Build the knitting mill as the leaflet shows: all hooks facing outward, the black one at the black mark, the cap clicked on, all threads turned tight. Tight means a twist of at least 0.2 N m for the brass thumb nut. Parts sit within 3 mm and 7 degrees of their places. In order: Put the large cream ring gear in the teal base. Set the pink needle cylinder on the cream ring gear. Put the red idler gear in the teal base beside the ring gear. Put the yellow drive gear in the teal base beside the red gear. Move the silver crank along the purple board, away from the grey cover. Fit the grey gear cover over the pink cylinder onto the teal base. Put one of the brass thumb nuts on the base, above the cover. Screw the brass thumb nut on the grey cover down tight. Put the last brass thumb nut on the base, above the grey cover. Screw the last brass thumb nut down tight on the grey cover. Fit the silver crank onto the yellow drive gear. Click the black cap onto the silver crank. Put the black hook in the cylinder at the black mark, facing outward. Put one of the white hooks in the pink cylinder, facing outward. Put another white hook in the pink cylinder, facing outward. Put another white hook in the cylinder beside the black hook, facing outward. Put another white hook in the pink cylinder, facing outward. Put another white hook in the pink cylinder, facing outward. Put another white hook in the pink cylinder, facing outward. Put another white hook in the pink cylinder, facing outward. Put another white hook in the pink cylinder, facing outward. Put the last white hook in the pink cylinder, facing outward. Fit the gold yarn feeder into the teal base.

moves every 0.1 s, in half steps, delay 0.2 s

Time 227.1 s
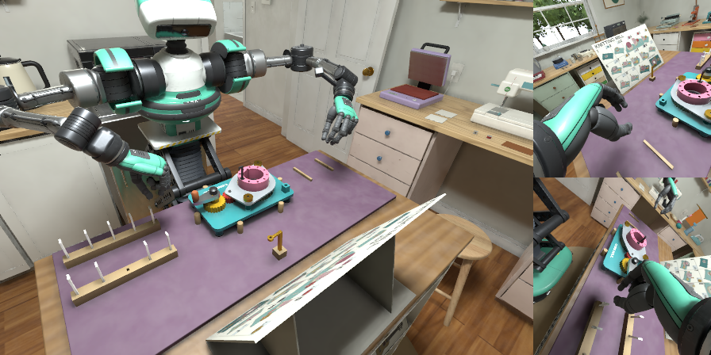C535 R440610382499600499584501555003t515533625i516560626m507543574r490540566l479539559e351568401 L557597443464588470478523595030t515476624i523431625m506430625r490460566l478461560e547565556

R499520494
hold
hold
hold
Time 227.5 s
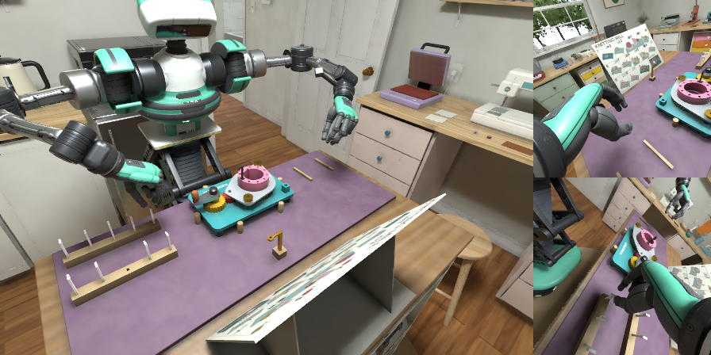C535 R437614381498600499579502562003t515533625i516560626m507543574r490540566l479539559e352569400 L557597443464588470478523595030t515476624i523431625m506430625r490460566l478461560e547565556

hold
R501504496
hold
hold
R501502496
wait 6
R502508497500498500500
R501516496500496500500
R499522494500494500500
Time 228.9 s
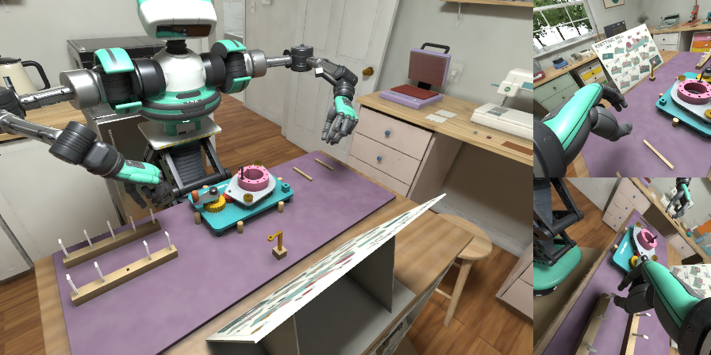C535 R437614380498600499579502561003t515533625i516560626m507543574r490540566l479539559e352570400 L557597443464588470478523595030t515476624i523431625m506430625r490460566l478461560e547565556

R499524494
R501522496
R502516497500498500500
R502510497
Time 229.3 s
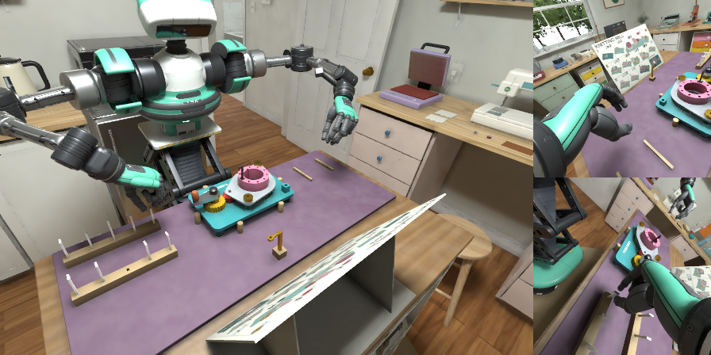C535 R436617380498600499577502564003t515533625i516560626m507543574r490540566l479539559e352570400 L557597443464588470478523595030t515476624i523431625m506430625r490460566l478461560e547565556

hold
hold
hold
Rt501506500i501494500
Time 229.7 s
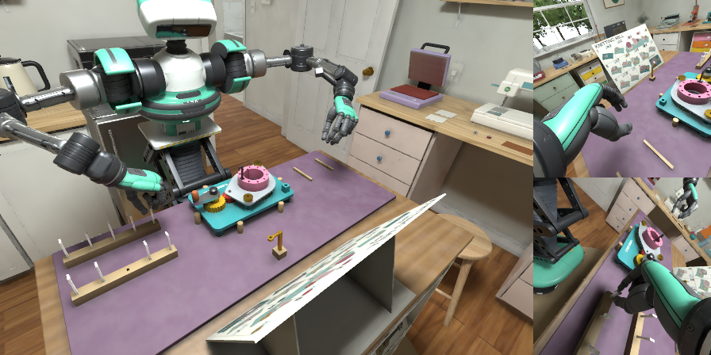C535 R436619380498600499576502565003t515533625i516560626m507543574r490540566l479539559e352571400 L557597443464588470478523595030t515476624i523431625m506430625r490460566l478461560e547565556

hold
Rt500507500i500493500
Rt500506499i501495499
Rt500505498i501494498r500500499
Rt501507497i502491497m500500497r500500497l500500498
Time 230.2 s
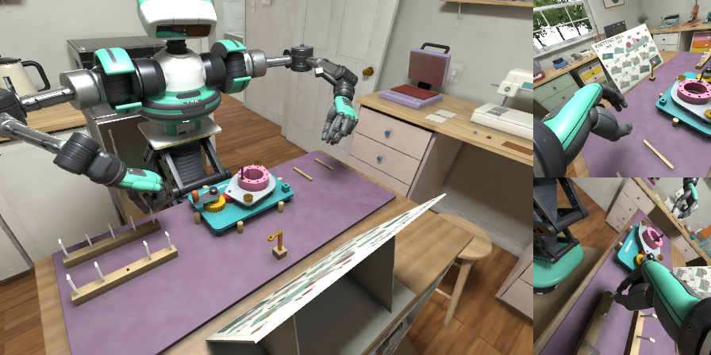C535 R436619380498600499576502565000t515538625i516555626m507543574r490540566l479539559e352571400 L557597443464588470478523595030t515476624i523431625m506430625r490460566l478461560e547565556

Ri501492497
Rt501509497i501491497m500500497r500500497l501500497
Rm500500497r500500497
R502500497m500500497l501501498
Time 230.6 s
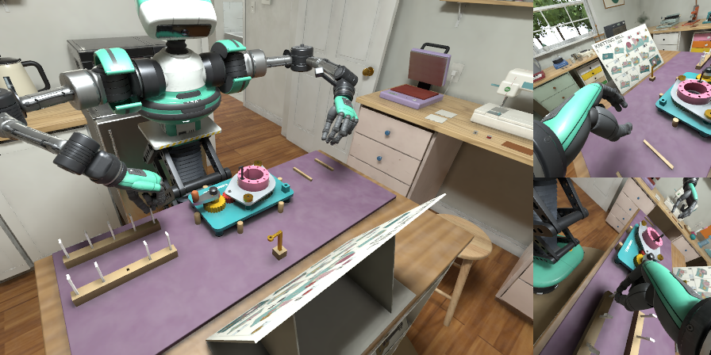C535 R436619380498600499576502565000t515539624i517553626m507543571r490540564l479539558e352571400 L557597443464588470478523595030t515476624i523431625m506430625r490460566l478461560e547565556

R502492497m500500497r500500497l500500498e474486516
R502478497m500500497l500500498
R506462499
R514452505501496498500m500501498r500501498l500501498
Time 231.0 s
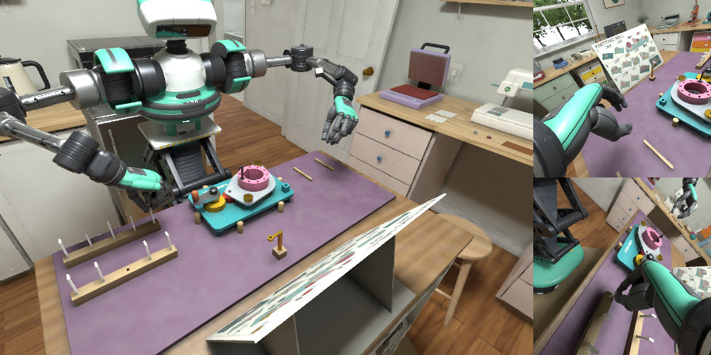C535 R437618380498600499576502565000t515539624i516553626m507543568r490540561l479539555e352570400 L557597443464588470478523595030t515476624i523431625m506430625r490460566l478461560e547565556

R538452519503484499500
R564458534503472499500
R582464547504464501500
R589464551503462499500m500500499r500501499l500501499e561478474
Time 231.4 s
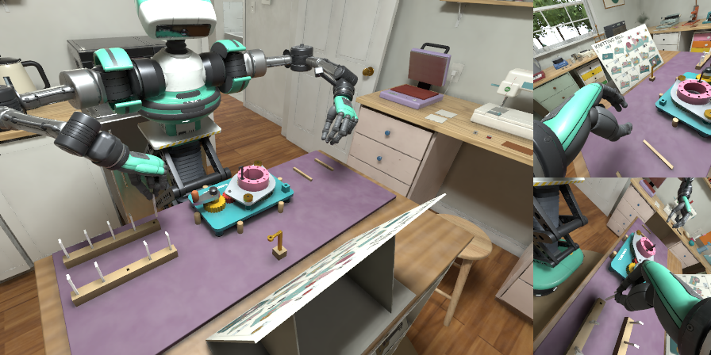C535 R441608383499600500572501570000t515539624i516553626m507544565r490541558l479540553e354568399 L557596443464588470478523595030t515476624i523431625m506430625r490460566l478461560e547565556

R589462554503462499500e566474478
R588462553503462499500e577476480
R588466553504462501500e583480484
R590470552504462501500e589478491
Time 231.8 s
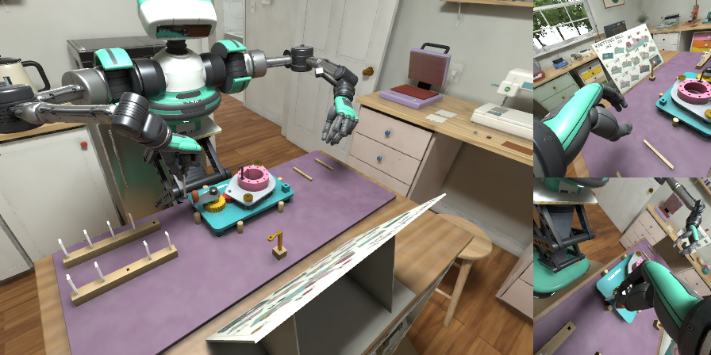C535 R458600394499600501551499586000t515539624i516553626m507544565r490542558l478541552e371564392 L557597443464588470478523595030t515476624i523431625m506430625r490460566l478461560e547565555

R594476554504460501500e595474500
R594482554503460499500
R584486550503466499500
R571492541502472501500
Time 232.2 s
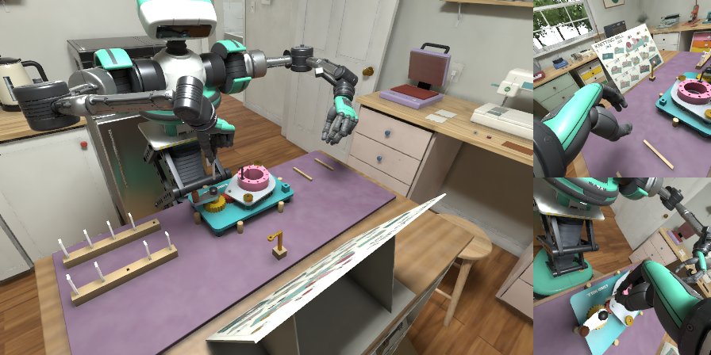C535 R476594405498600504526497597000t515539624i516553626m507544565r490542558l478541552e394561389 L557597443464588470478523595030t515476624i523431625m506430625r490460566l478461560e547565556

R554500527502478501500
R538510516500484500500 L502502497
R521516505
R510516500
